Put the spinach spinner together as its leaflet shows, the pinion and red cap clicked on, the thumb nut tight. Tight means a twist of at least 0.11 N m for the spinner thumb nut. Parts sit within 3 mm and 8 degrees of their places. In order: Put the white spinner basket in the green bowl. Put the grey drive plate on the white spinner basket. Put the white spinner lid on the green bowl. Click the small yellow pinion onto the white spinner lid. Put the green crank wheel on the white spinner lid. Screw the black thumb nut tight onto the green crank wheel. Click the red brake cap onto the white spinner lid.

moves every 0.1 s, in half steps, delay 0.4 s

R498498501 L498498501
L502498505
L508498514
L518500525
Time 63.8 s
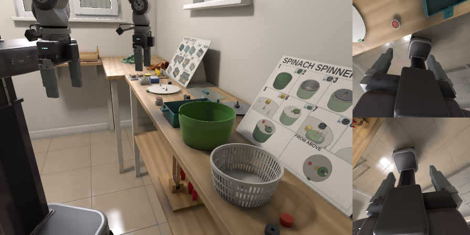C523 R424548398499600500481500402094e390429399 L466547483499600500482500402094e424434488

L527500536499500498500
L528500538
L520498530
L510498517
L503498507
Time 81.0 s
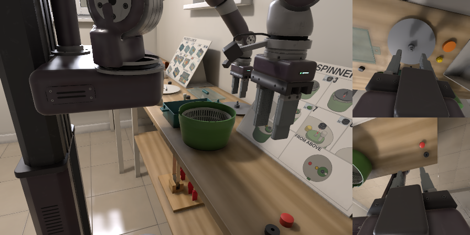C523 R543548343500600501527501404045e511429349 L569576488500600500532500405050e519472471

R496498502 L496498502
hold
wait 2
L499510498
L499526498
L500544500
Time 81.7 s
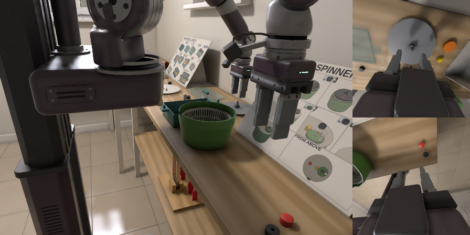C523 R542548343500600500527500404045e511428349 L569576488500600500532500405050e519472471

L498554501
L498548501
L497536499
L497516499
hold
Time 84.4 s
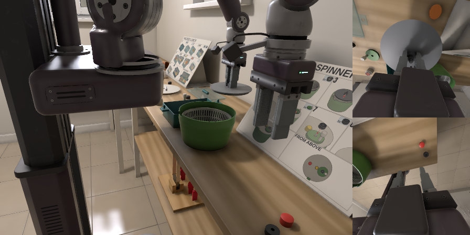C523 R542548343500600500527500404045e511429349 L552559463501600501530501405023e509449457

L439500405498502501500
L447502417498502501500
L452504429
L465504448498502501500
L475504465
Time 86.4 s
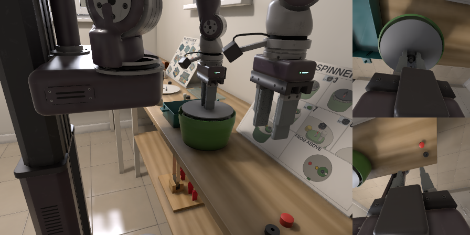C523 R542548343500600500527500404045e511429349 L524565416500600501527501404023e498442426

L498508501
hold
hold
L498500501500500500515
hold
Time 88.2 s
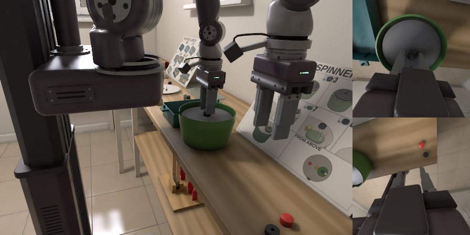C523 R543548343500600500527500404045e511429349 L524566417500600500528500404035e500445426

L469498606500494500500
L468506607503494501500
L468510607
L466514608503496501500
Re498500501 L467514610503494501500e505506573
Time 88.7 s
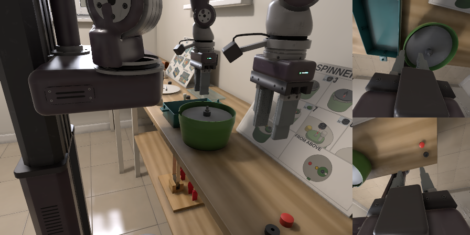C523 R542548343500600500527500404045e511429349 L520557435501600499532499405035e493435438

L467514610503494501500e498508573
L466516608503494501500e492512574
L466516608503494501500
L464514609504494500500
L464512609504494500500
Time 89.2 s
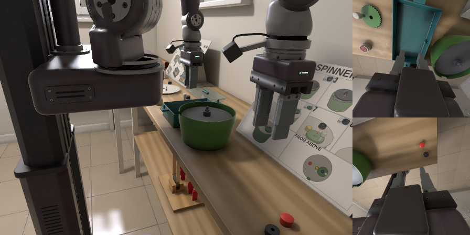C523 R542548343500600500527500404045e511429349 L512560463500600499536499407035e492435456

L463512607503496501500
L465512606503496501500
L464512604503494501500
L462512605503494501500
L463512607503494501500
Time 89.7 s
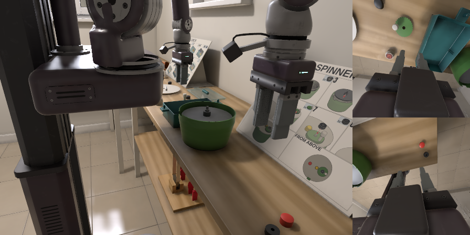C523 R542548343500600500527500404045e510429349 L505563491501600499541499409035e488439476

L463512607503494501500
L463514602503494503500
L463520602503494503500
L464524595503494501500
L468526585503494501500
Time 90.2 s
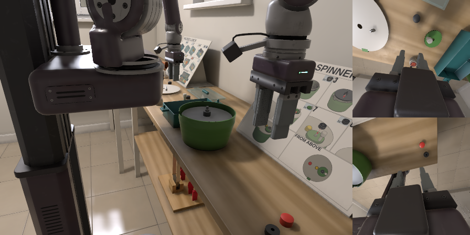C523 R542548343500600500527500404045e510429349 L496567518501600499545498411035e480445493

L474526569
L482522548503498501500
L486516533502498499500
L493508514502498499500
hold
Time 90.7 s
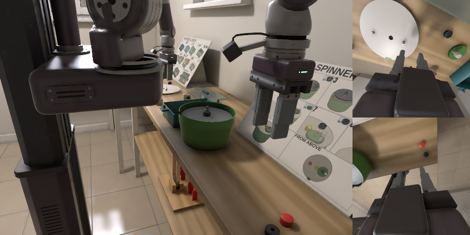C523 R542548343500600500527500404045e510429349 L489573543500600499550499413035e474456507

hold
hold
hold
hold
hold
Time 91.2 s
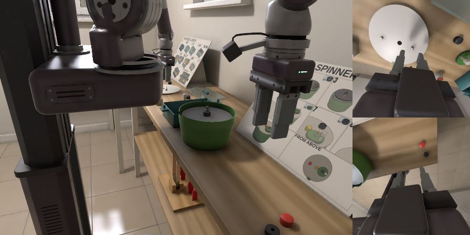C523 R542548343500600500527500404045e510429349 L487576549500600500551500414035e472462511

hold
L500510496
L502526495
L502544495
L503552497
L500548496
L499532498
L498516496
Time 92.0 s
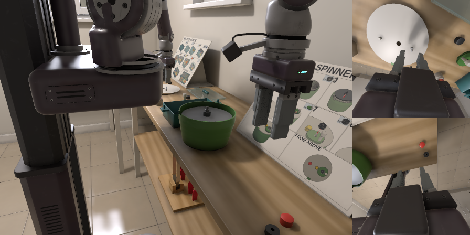C523 R542548343500600500527500404045e510429349 L487579548500600500551500414035e473464512

hold
hold
L499498498500500500465
hold
hold
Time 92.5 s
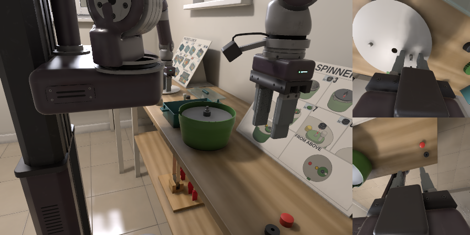C523 R542548343500600500527500404045e510429349 L487590548500600500551500414035e474472515

hold
hold
hold
L499486498
L500470496
L502448495
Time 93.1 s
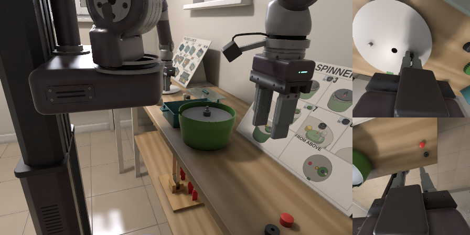C523 R542548343500600500527500404045e510429349 L487589548500600500551500414009e474472515

L501430488
L506412475500502500500
L510408458
L514422434500502500500
L517440413500504500500
L522460398
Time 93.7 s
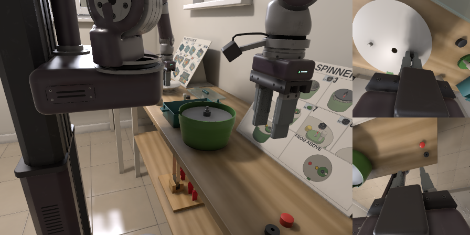C523 R542548343500600500527500404045e510429349 L488580547500600500551500414009e474464512

L522474393498502501500
L523482391498502501500
L522486389497504499500
L522490389
L522490389497502499500
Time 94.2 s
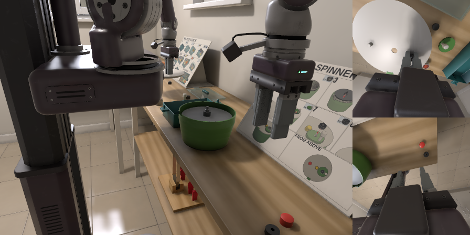C523 R542548343500600500527500404045e510429349 L492563529500600501549501413009e475445497

L523492391498504501500
L523492391
L523494386497502499500
L522494389497502497500
L522494389497504499500
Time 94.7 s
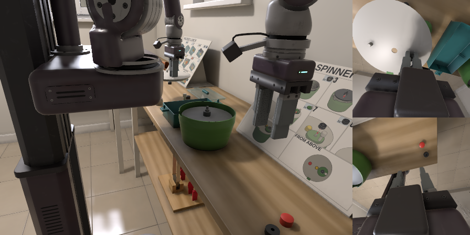C523 R542548343500600500527500404045e510429350 L498559500500600501547501412009e480437481

L522492389
L521492387497504499500
L520492390
L519494392497502499500
L519494392497502499500
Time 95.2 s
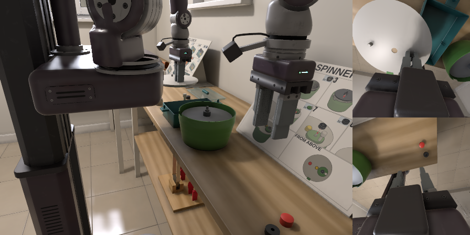C523 R542548343500600500527500404045e510429350 L504558472500600501545501411009e486434463

L514494406497504499500
L510494421
L508496441
L504496461
L502498479
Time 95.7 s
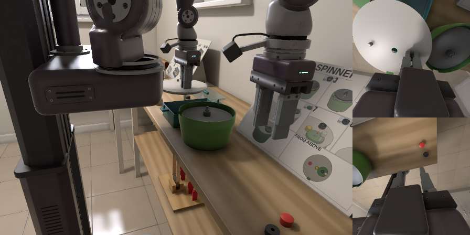C523 R542548343500600500527500404045e510429350 L509557443500600501543501410009e488433444

L499498494
hold
hold
hold
hold
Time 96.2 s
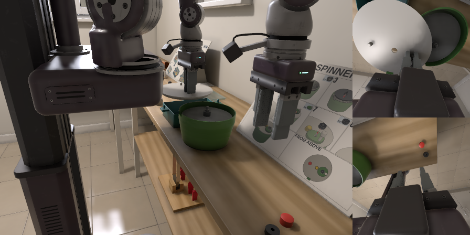C523 R542548343500600500527500404045e510429349 L511556429500600500542500409009e488433435

L497500503
hold
L497498503
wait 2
L507498490
L513498476
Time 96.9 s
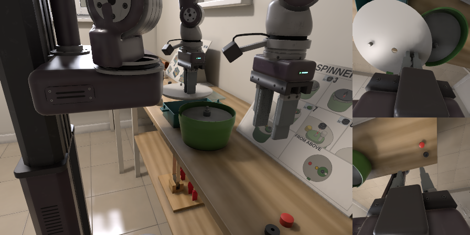C523 R542548343500600500527500404045e510429349 L511556430500600500542500409009e488433436

L526500460
L537500446500502500500
L543500436498502501500
L547500430
L544500434
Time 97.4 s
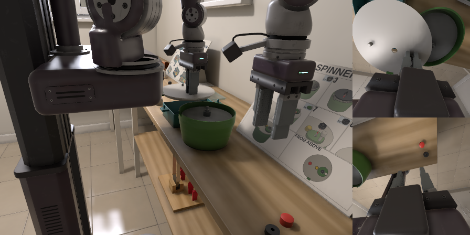C523 R542548343500600500527500404045e510429349 L513556426500600501542500409009e489433434

L537502441
L526510460
L511518482
L502514495
hold
